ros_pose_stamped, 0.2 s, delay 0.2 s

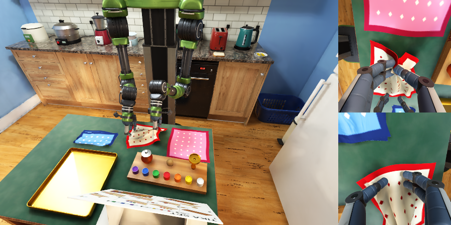R 498 -69 832, -2 0 -100, -100 3 2, 31, tips 0 -23 144, 12 26 145, -12 26 145. L 489 88 876, 0 0 -100, 100 -2 0, 0, tips 0 5 142, 12 -7 145, -12 -6 145. Base. Camera 1143 258 1534, -77 -12 -63, -15 99 0
right_pose: {position: {x: 0.4980, y: -0.0689, z: 0.8322}, orientation: {x: 0.697, y: -0.717, z: -0.008, w: 0.009}}
right_gripper: {position: 0.0314}
right_thumb: {thumb_x: 0.0000, thumb_y: -0.0229, thumb_z: 0.1437}
right_index: {index_x: 0.0115, index_y: 0.0256, index_z: 0.1455}
right_middle: {middle_x: -0.0115, middle_y: 0.0255, middle_z: 0.1452}
left_pose: {position: {x: 0.4891, y: 0.0881, z: 0.8764}, orientation: {x: 0.713, y: 0.701, z: 0.000, w: 0.001}}
left_gripper: {position: 0.0000}
left_thumb: {thumb_x: 0.0000, thumb_y: 0.0055, thumb_z: 0.1418}
left_index: {index_x: 0.0115, index_y: -0.0071, index_z: 0.1448}
left_middle: {middle_x: -0.0115, middle_y: -0.0065, middle_z: 0.1451}
base: {forward: 0.0000, left: 0.0000, turn_left: 0.000}

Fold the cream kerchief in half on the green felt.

right_pose: {position: {x: 0.5015, y: -0.0663, z: 0.8293}, orientation: {x: 0.700, y: -0.714, z: -0.008, w: 0.010}}
right_gripper: {position: 0.0290}
right_thumb: {thumb_x: 0.0000, thumb_y: -0.0240, thumb_z: 0.1453}
right_index: {index_x: 0.0115, index_y: 0.0238, index_z: 0.1467}
right_middle: {middle_x: -0.0115, middle_y: 0.0249, middle_z: 0.1464}
left_thumb: {thumb_x: 0.0000, thumb_y: -0.0127, thumb_z: 0.1310}
left_index: {index_x: 0.0115, index_y: 0.0088, index_z: 0.1368}
left_middle: {middle_x: -0.0115, middle_y: 0.0093, middle_z: 0.1367}
base: {forward: 0.0000, left: -0.0001, turn_left: 0.000}
